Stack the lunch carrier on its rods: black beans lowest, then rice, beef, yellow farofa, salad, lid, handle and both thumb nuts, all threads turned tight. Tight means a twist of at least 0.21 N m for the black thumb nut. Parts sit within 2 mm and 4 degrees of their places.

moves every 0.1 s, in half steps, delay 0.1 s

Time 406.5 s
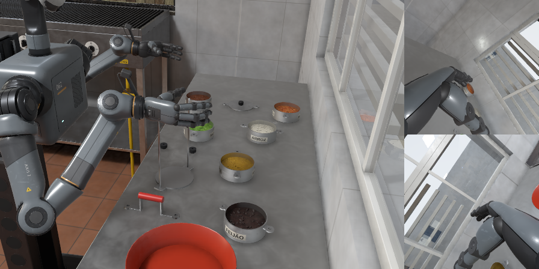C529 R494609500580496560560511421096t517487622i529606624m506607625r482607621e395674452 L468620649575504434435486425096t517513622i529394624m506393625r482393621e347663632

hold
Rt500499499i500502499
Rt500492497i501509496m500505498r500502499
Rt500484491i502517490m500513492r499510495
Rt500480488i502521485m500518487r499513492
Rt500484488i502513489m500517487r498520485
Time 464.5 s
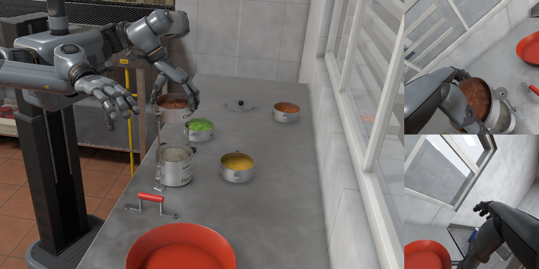C529 R454603449543580458545441433096t517473615i531620615m506621616r481621612e331584487 L478620522497600497403498524096t517515621i530388620m506386621r482392621e476586617

L498508501i500523506
L498508501i500523506
L498508501i500523506
L498506501t497471503i500523506
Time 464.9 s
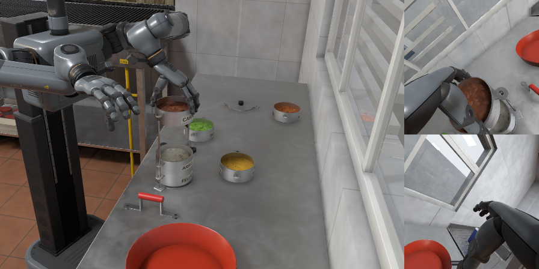C529 R454603449543580458545441433096t517473615i531620615m506621616r481621612e331584487 L478623522497600497403498524096t517515621i530388620m506386621r482392621e476587617

Li500523506
Li500523506
Li500523506
Li500523506
L500500500i500523506r501516504
L500512500i500523506r501516504
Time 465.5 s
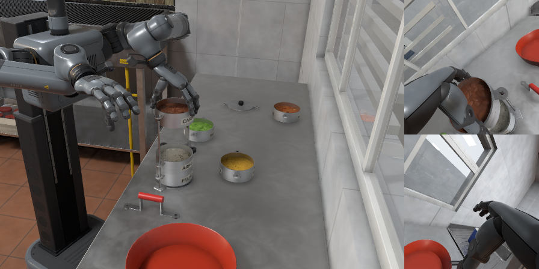C529 R454603449543580458545441433096t517473615i531620615m506621616r481621612e331584487 L478624522497600497403498524096t517515621i530388620m506386621r482392621e477587617

L500528500t497472503i500523506r501516504
L500546500499498498500i500523506
L501558502i500523506r501517503
L498562501i500523506r501517503
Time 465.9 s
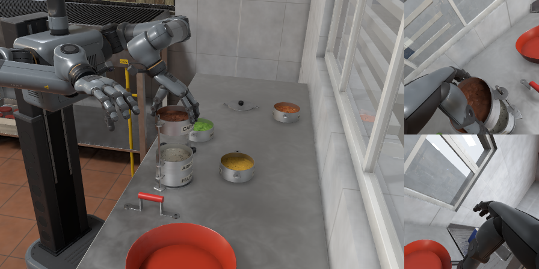C529 R454603449543580458545441433096t517473615i531620615m506621616r481621612e331584487 L478632522498600496403499523096t517515620i530388620m506386622r482392621e477590617

L500562500i500523506r501517503
L500560500i500523506m499518502r501516504
L498556501i500523506m499518502r501516504
L498542501i500523506m499518502r501517504
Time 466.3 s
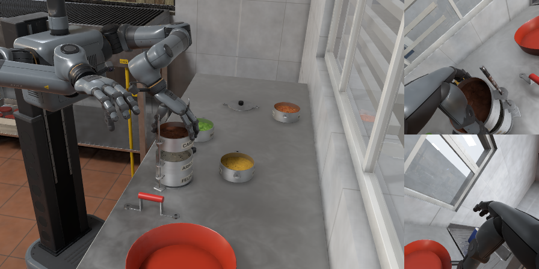C529 R454603449543580458545441433096t517473615i531620615m506621616r481621612e331584487 L479646522498600496403499523096t517515620i530388620m506386621r482392621e478596617

L500530500i500523506m499518502r501517503
L500522500i500523506m499518502r501517503
L498516501i500523506m499518502r501517503
L498506501i500523506m499518502r501517504
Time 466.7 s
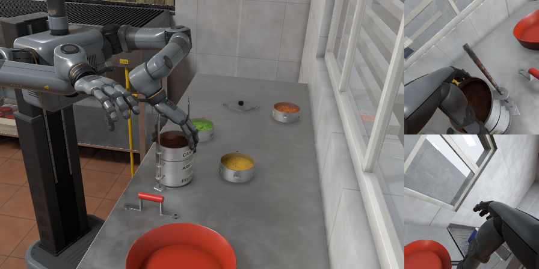C529 R454603449543580458545441433096t517473615i531620615m506621616r481621612e331584487 L479653521498600496403499523096t517515620i530388620m506386621r482392621e479599616

Li500523506m499518502r501516504
Li500523506m499518502r501516504
Lt498472503i500523506m499518502r501517503
L501502502t498480503i500517505m499513502r500511503
Lt499493502i500506502m500504501r500504501
L500502500t500501500i500499500m500499500r500499500
Lt500501499i500499499m500499499r500499499
L500502500t500500499i500499499m500498498r500498499
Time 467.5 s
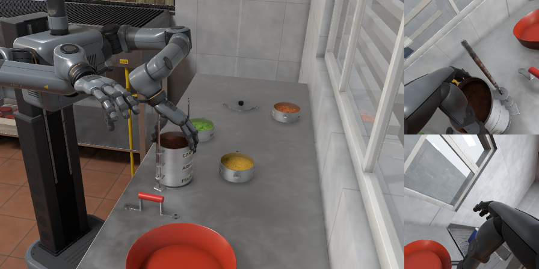C529 R454603450543580458545441433096t517473615i531620615m506621616r481621612e331584487 L479654522498600496403499523096t516518620i530387619m506385621r482391621e479600616

Lt500500499i500499499m500498498r500498499
Lt500506497i501495496m500495496r499493496
Lt500511495i501491493m500494495r499490493
Lt500508497i501494496m500496497r499491493
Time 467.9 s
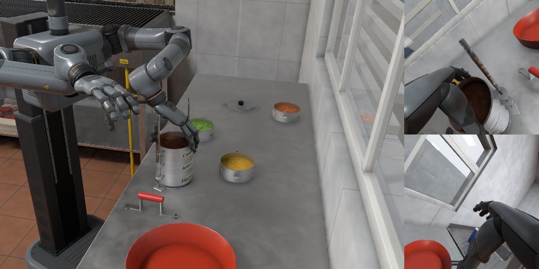C529 R454603449543580458545441433096t517473615i531620615m506621616r481621612e331584487 L479654521498600496403499523096t516520618i530384617m506382619r481387619e479600616

Li500499500m500499499
Lr500499498
hold
hold
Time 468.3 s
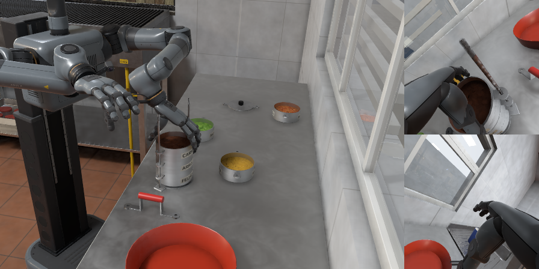C529 R454603449543580458545441433096t517473615i531620615m506621616r481621612e331584487 L479654521498600496403499523096t516528615i531380614m506378616r481379612e479600616

L500480500i500501501r500500501
L500458500t500495502i500504502m500503501
L500432500t500499500i500502501m500501500
L500410500t500495503i500504502m500502501
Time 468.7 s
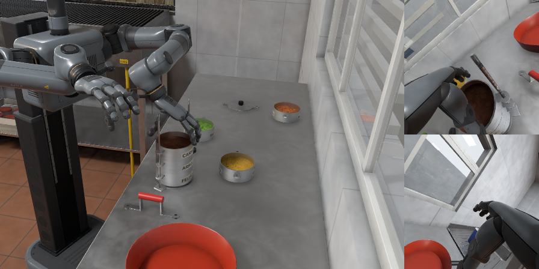C529 R454603449543580458545441433096t517473615i531620615m506621616r481621612e331584487 L479648522498600496403499523096t516526616i530382616m506380616r481379613e479598616

L500394500t500491504i500505502m500503501e492462503
L501388502500500500500t500488505i500507502m500504501
L512388504t500505497i500496498m500498500
L528392505500504500500i501493497
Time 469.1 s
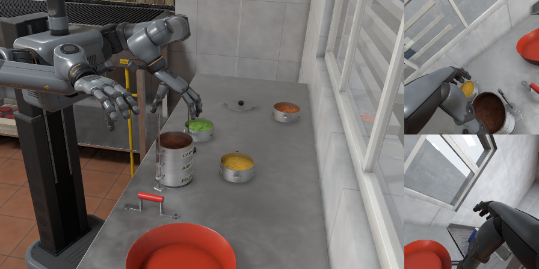C529 R454603449543580458545441433096t517473615i531620615m506621616r481621612e331584487 L479624522498600496403499523096t517516620i530388618m506383617r481379613e477589617

L562414513502508499500
L594446518502510496500
L614484522503512498500
L618520524503514498500
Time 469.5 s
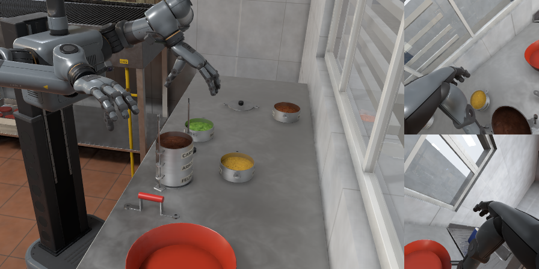C529 R453603450543580458545441433096t517473615i531620615m506621616r481621612e331584487 L494608525499600498404500529096t517526616i531381615m506379617r481379613e476582620

L607554522502512499500
L592578518500510500500
L578594515501508502500
L568604514501506502500
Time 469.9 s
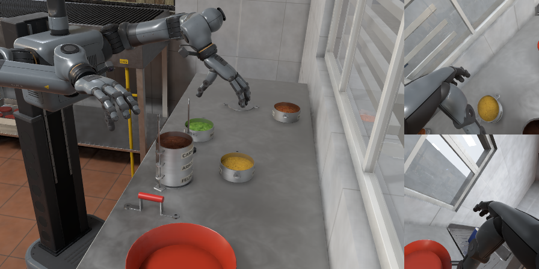C529 R454603450543580458545441433096t517473615i531620615m506621616r481621612e331584487 L517621529498600500407498538096t517526616i531381615m506379617r481379613e480589626

L554612512500506500500
L543616510500504500500
L531612506500502500500
L521608505500502500500
